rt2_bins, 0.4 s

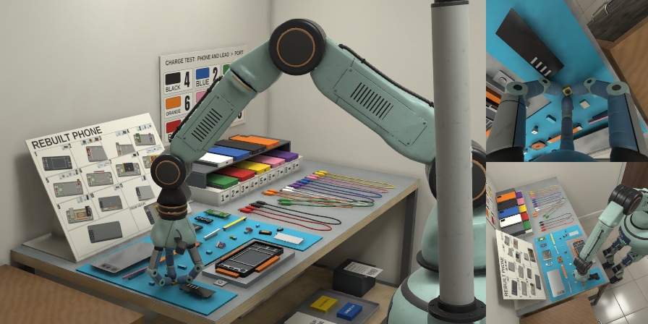R 491 204 4, 0 0 -100, 94 33 0, 16, tips 0 -16 133, 14 8 133, -14 8 132. Base. Camera -320 1192 614, 53 -81 -26, -84 -55 1

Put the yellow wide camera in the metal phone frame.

0 128 128 128 128 128 128 255 128 132 128 125 126 128 131 126 128 128 128 128
